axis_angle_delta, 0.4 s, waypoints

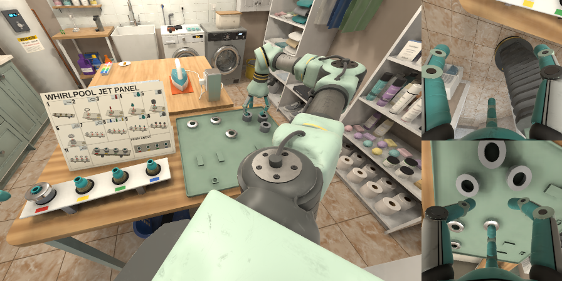R 226 -735 106, 0 1 -100, -57 82 1, 63, tips 0 -39 146, 34 20 147, -34 20 147. L 483 88 261, 0 0 -100, 0 -100 0, 142, tips 0 82 147, 71 -41 147, -71 -41 147. Base. Head -59 45. Camera 66 -73 558, 36 -61 -71, -86 -51 0

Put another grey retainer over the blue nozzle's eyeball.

right position: -4.1 -8.7 -2.8; rotation: -0.06 0.00 1.00 6.4; thumb: 0.0 0.0 0.0; index: 0.0 0.0 0.0; middle: 0.0 0.0 0.0
left position: 0.0 0.0 0.0; rotation: 0.99 -0.10 -0.07 0.1
base: 0.0 0.0 0.0
